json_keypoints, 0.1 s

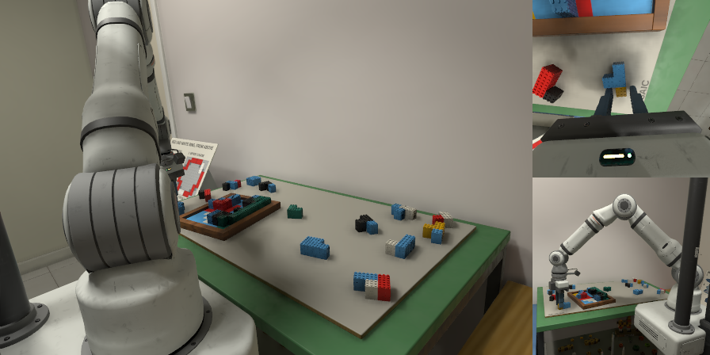R 341 512 37, 0 0 -100, -97 -23 0, 30. Base. Camera -61 -403 363, 63 73 -27, 74 -67 -8
{"arm": {"points": [341.1, 512.2, 156.5, 365.4, 517.4, 36.5, 316.6, 506.1, 36.6]}, "base": [0.0, 0.0, 0.000]}

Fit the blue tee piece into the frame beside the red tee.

{"arm": {"points": [341.1, 512.1, 156.3, 355.7, 515.2, 36.3, 326.4, 508.5, 36.3]}, "base": [0.1, 0.0, 0.000]}
